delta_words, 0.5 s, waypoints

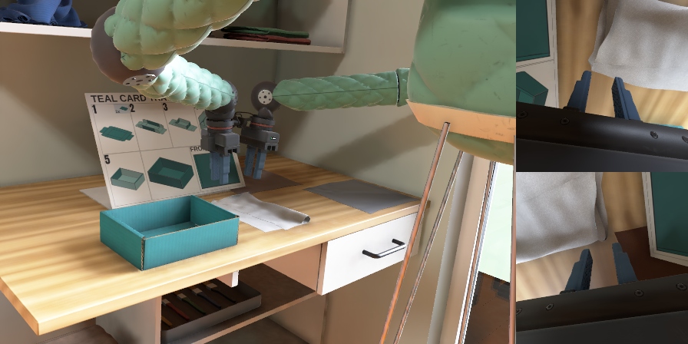R 11 349 1336, -11 99 -10, -64 1 77, 30. L -74 348 1263, 5 100 2, 62 -1 -79, 31. Base. Camera 1221, 2 25 97, 100 -7 0

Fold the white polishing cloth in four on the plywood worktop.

R right 43 up 10 near 5 tipaway 0 open 8 L right 31 down 1 near 16 tipaway 0 open 24 B500500500
